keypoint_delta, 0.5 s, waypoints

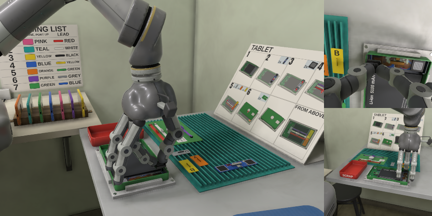R -16 289 543, 8 100 3, -91 9 -41, 1, tips 0 -18 175, 30 94 176, 0 7 177, -30 95 176. Camera 1152, 0 31 95, 100 0 0

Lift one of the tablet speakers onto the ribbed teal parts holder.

R554488549480500511501499499t500508497i500488505m500490495r500488505
